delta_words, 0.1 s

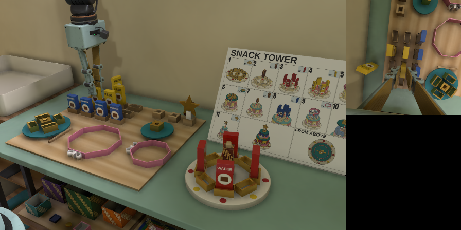R -308 450 1140, 0 100 0, -49 0 -87, 22. Camera 551, -2 45 89, 100 4 0

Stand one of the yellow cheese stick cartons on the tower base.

R down 2 tipaway 0 close 1
